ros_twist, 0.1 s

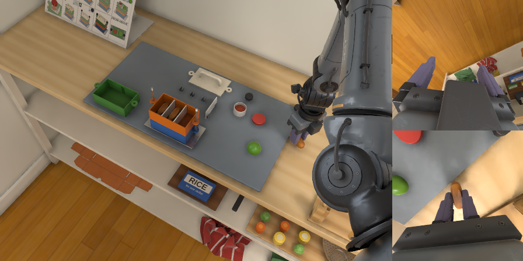R -150 -559 896, 0 0 -100, -99 -17 0, 22. L 384 -75 891, 0 0 -100, 0 -100 0, 94. Base. Camera 360 -93 1794, -20 -53 -82, -95 32 2

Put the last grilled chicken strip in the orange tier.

right_twist: {linear: {x: 0.113, y: -0.053, z: 0.090}, angular: {x: -0.01, y: 0.00, z: 0.77}}
right_gripper: {position: 0.018}
left_twist: {linear: {x: 0.000, y: 0.000, z: 0.000}, angular: {x: 0.00, y: 0.00, z: 0.00}}
left_gripper: {position: 0.094}
cmd_vel: {linear: {x: 0.000, y: 0.000}, angular: {z: 0.00}}
